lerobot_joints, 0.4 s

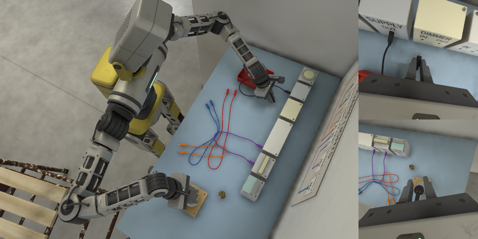R joints 123 91 -112 129 -94 74 24, 391 -332 268, 44 12 -89, 26 -97 0, 27. L joints 53 48 -69 91 -130 60 36, 550 243 55, 46 -8 -88, -17 -99 0, 11. Torso joints 471. Base. Camera 525 -426 1274, -27 32 -91, 92 37 -14
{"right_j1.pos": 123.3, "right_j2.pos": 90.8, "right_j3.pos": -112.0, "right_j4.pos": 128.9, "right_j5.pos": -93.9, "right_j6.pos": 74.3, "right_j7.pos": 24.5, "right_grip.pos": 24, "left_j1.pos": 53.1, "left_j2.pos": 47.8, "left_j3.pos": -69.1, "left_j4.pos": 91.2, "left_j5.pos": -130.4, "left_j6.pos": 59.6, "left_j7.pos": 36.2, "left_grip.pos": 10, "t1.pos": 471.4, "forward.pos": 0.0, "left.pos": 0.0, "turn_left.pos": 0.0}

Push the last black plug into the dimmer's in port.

{"right_j1.pos": 123.3, "right_j2.pos": 90.7, "right_j3.pos": -112.1, "right_j4.pos": 128.9, "right_j5.pos": -93.9, "right_j6.pos": 74.2, "right_j7.pos": 24.4, "right_grip.pos": 24, "left_j1.pos": 54.8, "left_j2.pos": 45.4, "left_j3.pos": -70.9, "left_j4.pos": 86.8, "left_j5.pos": -129.7, "left_j6.pos": 58.2, "left_j7.pos": 35.6, "left_grip.pos": 0, "t1.pos": 471.9, "forward.pos": 0.0, "left.pos": 0.0, "turn_left.pos": 0.0}
